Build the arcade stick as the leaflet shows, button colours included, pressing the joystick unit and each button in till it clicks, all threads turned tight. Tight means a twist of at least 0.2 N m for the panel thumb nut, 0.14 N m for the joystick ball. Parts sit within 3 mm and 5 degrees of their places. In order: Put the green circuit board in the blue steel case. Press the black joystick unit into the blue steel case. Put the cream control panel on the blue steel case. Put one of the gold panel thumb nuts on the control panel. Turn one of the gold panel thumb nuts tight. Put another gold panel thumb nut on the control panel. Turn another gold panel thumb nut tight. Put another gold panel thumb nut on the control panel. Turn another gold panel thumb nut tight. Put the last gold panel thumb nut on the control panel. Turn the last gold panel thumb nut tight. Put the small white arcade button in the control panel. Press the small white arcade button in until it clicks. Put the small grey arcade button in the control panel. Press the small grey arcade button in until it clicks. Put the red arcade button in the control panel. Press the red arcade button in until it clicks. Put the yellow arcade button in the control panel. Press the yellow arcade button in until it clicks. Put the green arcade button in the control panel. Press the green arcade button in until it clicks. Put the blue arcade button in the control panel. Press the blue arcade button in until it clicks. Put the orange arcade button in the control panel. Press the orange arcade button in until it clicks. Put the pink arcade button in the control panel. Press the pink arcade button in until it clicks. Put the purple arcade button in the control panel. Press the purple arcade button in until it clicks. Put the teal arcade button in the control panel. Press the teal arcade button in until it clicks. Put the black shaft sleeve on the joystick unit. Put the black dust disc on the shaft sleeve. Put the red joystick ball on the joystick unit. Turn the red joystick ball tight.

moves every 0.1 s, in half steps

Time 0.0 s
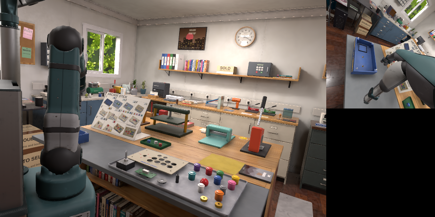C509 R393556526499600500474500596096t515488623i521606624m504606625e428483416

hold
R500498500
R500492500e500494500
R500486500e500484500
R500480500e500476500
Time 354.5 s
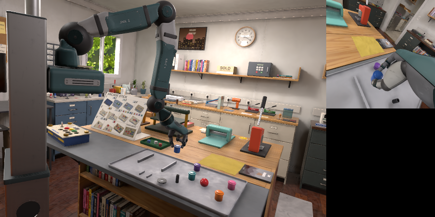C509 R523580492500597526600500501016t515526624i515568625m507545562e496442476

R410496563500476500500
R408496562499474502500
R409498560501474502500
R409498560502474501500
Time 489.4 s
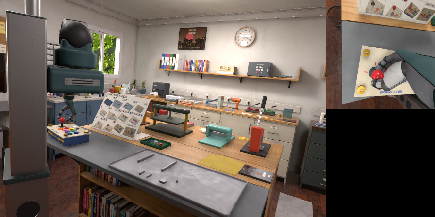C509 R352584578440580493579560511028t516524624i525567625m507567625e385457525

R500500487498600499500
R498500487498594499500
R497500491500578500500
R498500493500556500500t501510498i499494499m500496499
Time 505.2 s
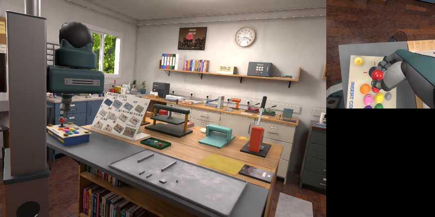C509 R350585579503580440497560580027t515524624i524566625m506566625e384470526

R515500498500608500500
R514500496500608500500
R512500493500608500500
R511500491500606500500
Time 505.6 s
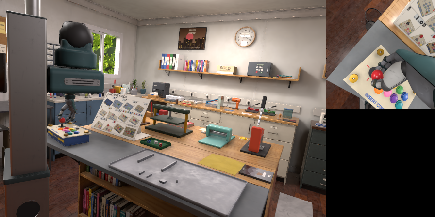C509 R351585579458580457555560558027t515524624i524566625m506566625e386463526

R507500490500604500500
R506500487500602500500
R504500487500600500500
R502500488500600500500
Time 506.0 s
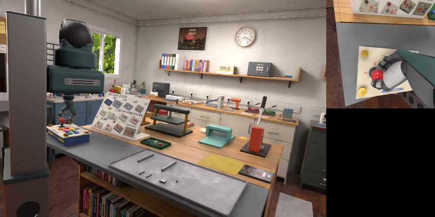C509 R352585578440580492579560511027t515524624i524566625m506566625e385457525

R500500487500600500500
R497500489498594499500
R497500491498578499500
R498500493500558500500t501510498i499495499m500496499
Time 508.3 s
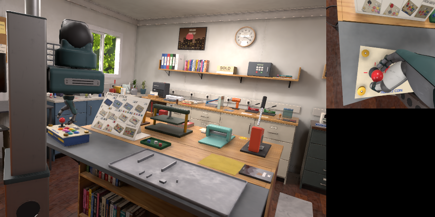C509 R352585578441580489579560514045t515517625i524577625m507577626e386458525

R495500511500398500500
R493498510502396501500
R491500508502394501500
R490500505500394500500
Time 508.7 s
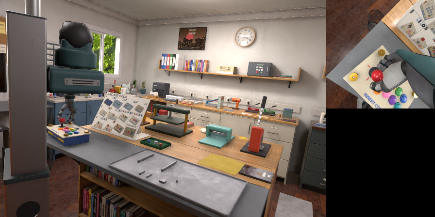C509 R351585579471580448539560570045t515517625i524577625m507577626e386463527

R488500505500392500500
R487500502500390500500
R486500498500390500500
R487500494500388500500
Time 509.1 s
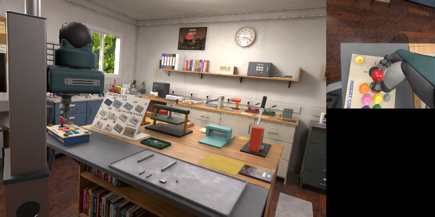C509 R350585579519580443476560576045t515517625i524577625m507577626e384471526

R490498493502388501500
R490498493502388501500
R491500489500386500500
R496500486500386500500
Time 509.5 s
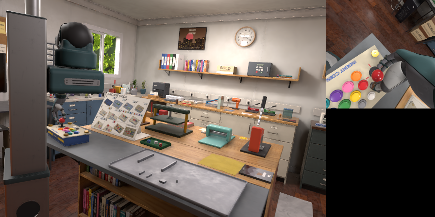C509 R349585578555580476427560532045t515517625i524577625m507577626e380473524

R498498487500388500500
R500498487500388500500
R502500486500390500500
R504500487500392500500
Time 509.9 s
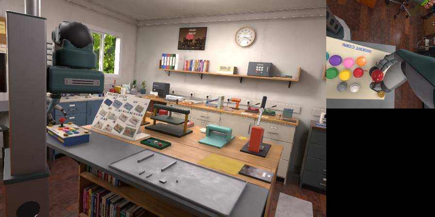C509 R349585578554580525427560468045t515517625i524577625m507577626e376467522

R508500488498392499500
R511498491498392499500
R511500493500394500500
R512500495500396500500
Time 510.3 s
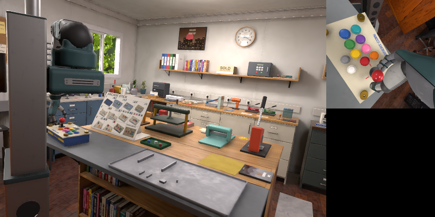C509 R350585577520580557473560425045t515517625i524577625m507577626e376461520

R511498497500400500500t500501500m500499500
R511500499500420500500t500505499i500498500m500497499
R508500500500442500500t500501500i499500500m500499500
R504500499500470500500t500505500i499497500m500497500
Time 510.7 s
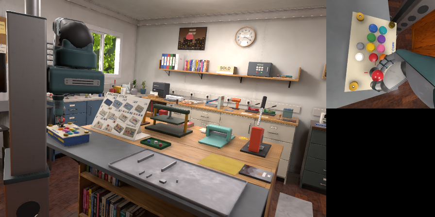C509 R351585577488580559515561422041t515519624i524576625m507575625e378457521

R500500500500490500500t500499500i499500500m500501500
Rt500505500i500497500m500497500
Rt500498500i501500500m499500500
Rt500504500i501496500m500495500
R500498500500502500500t500499500i500495500m500495500
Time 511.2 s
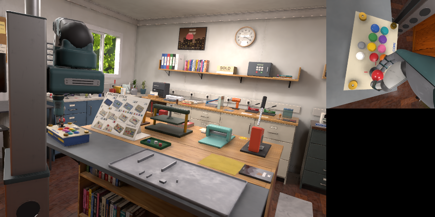C509 R351585577487580559516561422037t515521624i524573625m506573625e378456521

R500498500500504500500
R501500498500504500500i500495500m500495500
R501500498500504500500i500495500m500495500
Ri500495500m500495500
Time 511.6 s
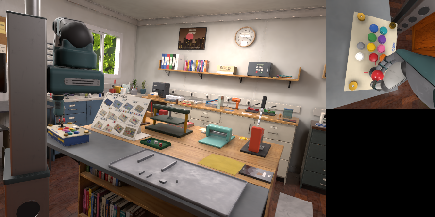C509 R351585577489580560514561422031t515521624i524567625m506567625e378456521

R500500500500506500500i500495500m500500499
R498500501500522500500t500504499i500499499m500498499
R493498502500544500500t501510499i499497499m500496499
R491498502500570500500m500495499
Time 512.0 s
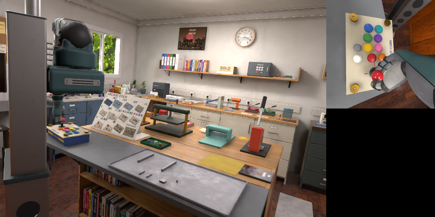C509 R351585577500580560500560420029t515522624i524566625m506567625e377457520

R489500503500590500500t501508499i499495499m500494498
R488500505500602500500t501509498i499494498m500493497
R489500507500604500500t501507499i499495499m500494498
R491500510500606500500t501509498m499493498
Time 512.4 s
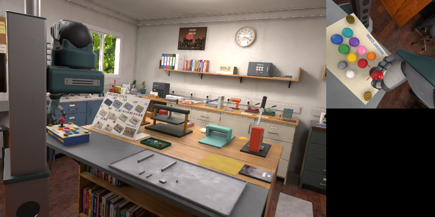C509 R350585577540580545448560440027t515523624i524565625m507566625e376463521

R492500512502608501500t501510498i499494499
R496500513502608501500t501511497i499494498m499493497
R500500515502610501500m500493497
R502500515500610500500
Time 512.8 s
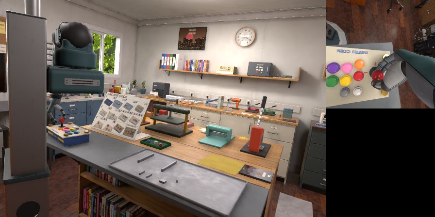C509 R349585578560580503420560497027t515524624i523565625m506566625e377470522

R504500514500612500500t501510498
R509500513502612501500
R511500512502612501500
R512500510500614500500
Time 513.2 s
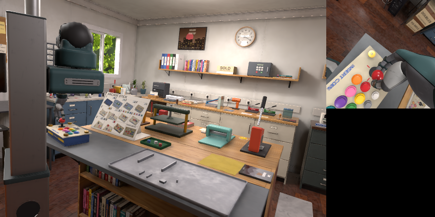C509 R349585579542580457444560557027t515524624i523565625m506566625e381473525

R515500507500612500500
R516500503500610500500
R516500501500610500500
R518500497500610500500
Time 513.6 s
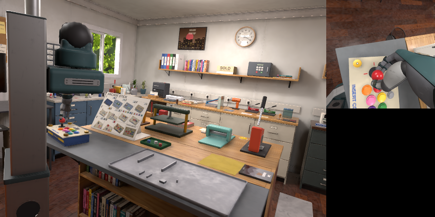C509 R350585579497580440505560580027t515523624i523565625m506566625e385469527

R516500494500608500500
R513500491500606500500
R512500489500606500500
R510500488500604500500t500509498i500496499m500494498
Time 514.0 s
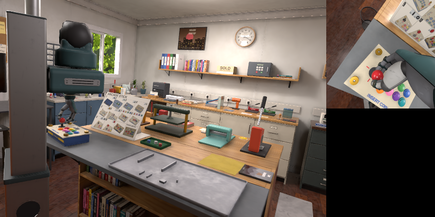C509 R351585579454580461561560552027t515523624i523565625m506566625e386461526

R508500488500602500500t500510498i500495499
R504500487500602500500t500511498m499493498
R502500486500600500500t500510498i499496499m499494498
R498500485498598499500t501511498m499493498
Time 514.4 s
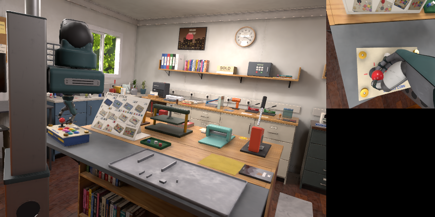C509 R352585578440580504579561496027t515523624i524565625m506566625e385456524

R496500486498596499500
R497500491500578500500i499495499
R496500493500556500500t500509498i499497499m500495498
R497500497498530499500t500503500i500499500m500498500
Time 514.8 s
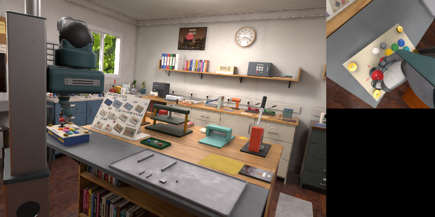C509 R352585577451579536564561453027t515523624i524565625m506566625e382455523

Rt500499500i500501500m500501500
Rt500497500i500503500m500503500
Rt500495500i500505500m500505500
R500500500t500492500i500512500m500511500
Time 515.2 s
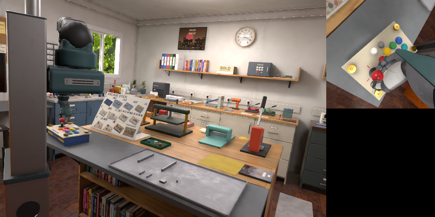C509 R352585577453580538562560450032t515521624i524567625m506568625e382455523

Rt500495500i500509500m500509500
Rt500499500m500505500
hold
hold
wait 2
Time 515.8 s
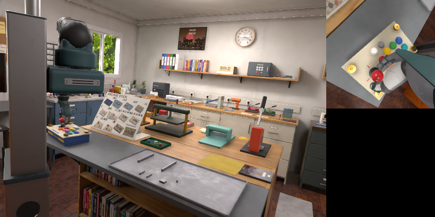C509 R352585577453580538562560450045t515516624i524577625m506577625e382455523

R500498500500498500500
R502498501500480500500
R503500503502458501500
R504500507502432501500
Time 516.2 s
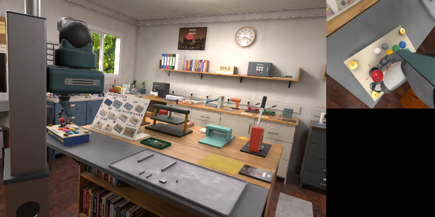C509 R352585578446580527572561465045t515516624i524577625m506577625e383455523

R505500510500412500500
R503500511500402500500
R498500514500400500500
R497500511500398500500
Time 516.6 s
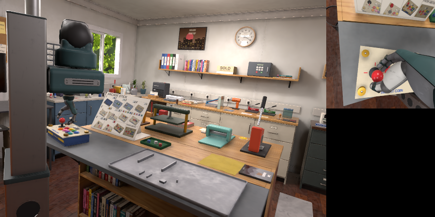C509 R352585579442580484577560522045t515516624i524577625m506577625e386458525

R495500511500398500500
R493498510500396500500
R491500508500394500500
R490500505502392501500
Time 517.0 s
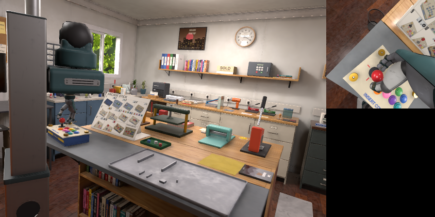C509 R351585579466580450546560565045t515516624i524577625m506577625e386464527

R489500503502392501500
R487500500500392500500
R487498500500390500500
R487500496500388500500
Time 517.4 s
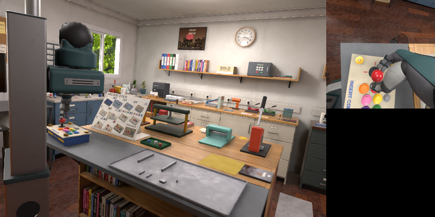C509 R350585579518580443475560576045t515516624i524577625m506577625e384471526

R488500492500388500500
R490498491500388500500
R493498489500386500500
R495500488500386500500
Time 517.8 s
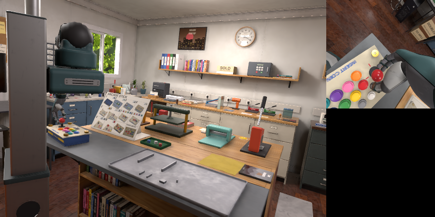C509 R350585579555580476427560532045t515516624i524577625m506577625e380473524

R496500486500388500500
R500500485500390500500
R502498486500390500500
R506500487500390500500
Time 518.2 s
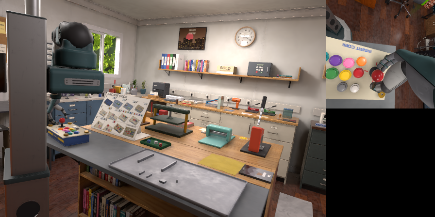C509 R349585578555580525427560467045t515516624i524577625m506577625e376468522

R507500490500392500500
R509498490500394500500
R511498491500394500500
R512500493500396500500
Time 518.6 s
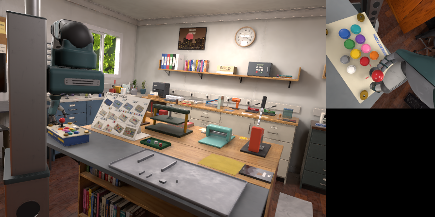C509 R350585577520580557472561425045t515516624i524577625m506577625e376460520

R513500498498400499500t500501500
R511500499498418499500t501506500i500498500m500498500
R506500502500442500500t500503500
R504500501500470500500t500505500i500498500m500497500
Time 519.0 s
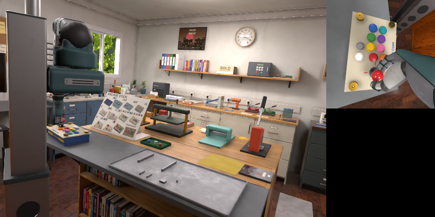C509 R351585577490580560513560421040t515520624i524575625m506575625e378457521

Rt500499500m500499500
hold
R500500500500500500500
hold
Rt500504500i500495500m500495500
R501498498500502500500
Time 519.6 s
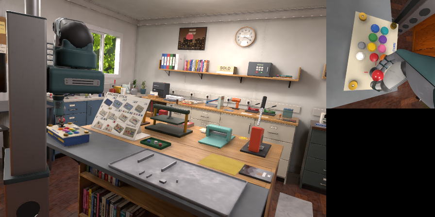C509 R351585577488580559516560422039t515520624i524574625m506573625e378457521

R499498498500504500500t500504500i500495500m500495500
R498500499500504500500t500504500i500495500m500495500
Rt500499500i500495500m500495500
R500500500500502500500i500495500m500495500
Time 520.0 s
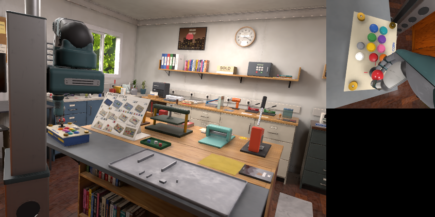C509 R351585577489580559515560422029t515523624i524567625m506567626e378457521

R500500500500506500500t500505499i500498500m500498499
R498500499500520500500t501519496i499494498m500493497
R496500501500538500500t503531490i498488496m500488494
R494500500500562500500t504532488i498486495m500485493
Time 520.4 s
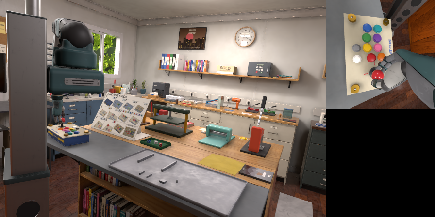C509 R351585577502580560498560420026t515525624i524565625m506566625e377458521

R491502502500582500500t504532488i498485495m499484493
R489502503500590500500t504531489
R490502505500592500500
R491502508500594500500
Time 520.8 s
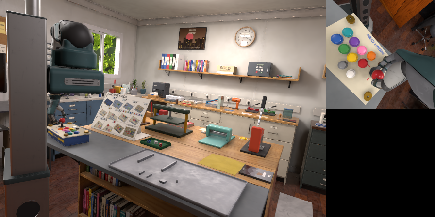C509 R350585577539580546448560439025t515525624i524565625m505566625e376463521

R491502508502594501500
R495502511502596501500
R497502511500598500500
R498504512500598500500
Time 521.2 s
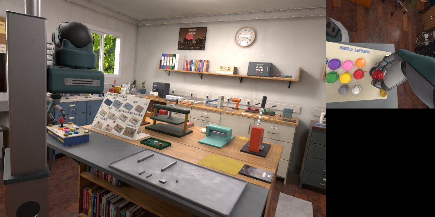C509 R349585578559580514422560481025t515525624i524565625m505566625e377469522

R500504513502598501500
R504504514502598501500
R507504512502600501500
R509504511500600500500
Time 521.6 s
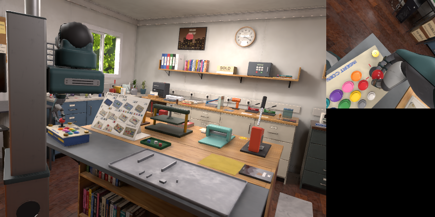C509 R349585579550580466434560545025t515525624i524565625m505566625e379473524

R510504509500600500500
R512504508502600501500
R513504506502596501500
R511504503500580500500
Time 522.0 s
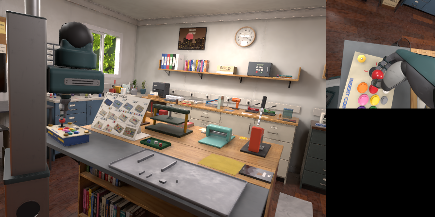C509 R350585579515580442480560577025t515525624i524565625m505566625e383472526

R510506503500558500500
R506506500500530500500
R504504499500510500500
hold
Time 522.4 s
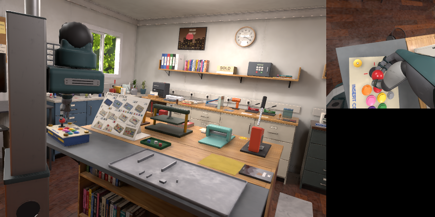C509 R350585579503580440496560580025t514525624i524564625m506565625e384470526

hold
R506504500500514500500
R506504500500528500500t506533488m500485494
R509504498500534500500
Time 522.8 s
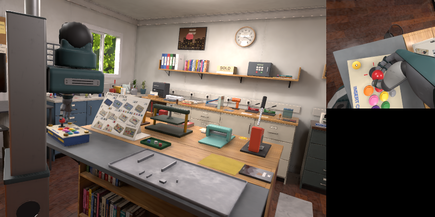C509 R350585579495580440506560580025t513525624i524564625m506566625e384469526

R509504498500532500500
R506504500500520500500
R504504499
hold
Rt509533488
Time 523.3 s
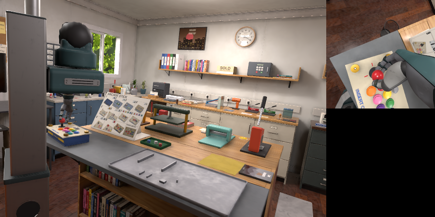C509 R350585579488580441516560578025t513525624i525564625m507566625e385468527

R504504499500502500500
R507504498500514500500
R507504498500528500500
R507504498500534500500
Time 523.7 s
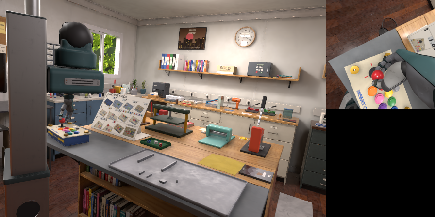C509 R351585579484580442521560577025t513525624i525564625m507566625e385467527

R507504498500532500500
R507504498500520500500
Rt512533488
hold
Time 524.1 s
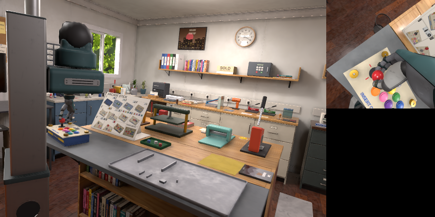C509 R351585579474580446534560573025t511525624i525563625m507566625e386465527

hold
R502508499498490499500t514533487i497487495
R502512499498478499500
R501516498500474500500
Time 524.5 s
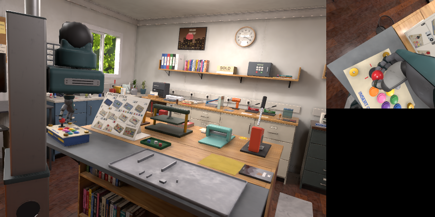C509 R351585580480580444526560576025t513523624i524563624m507565624e385467527

R501518498500474500500
R501518498498484499500
Rt503535488
hold
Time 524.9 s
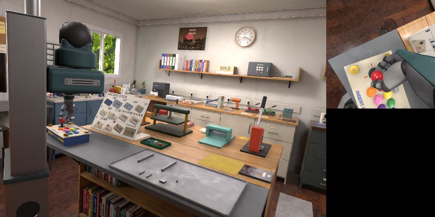C509 R351586580486580442519560578025t514522624i524561624m506563624e385469527

R501516496500500500500
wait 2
R504506495t502519496i499495499m500494498
R504498495t501500500i500499500m500499500
R503498497t500497500i500502500m500502500
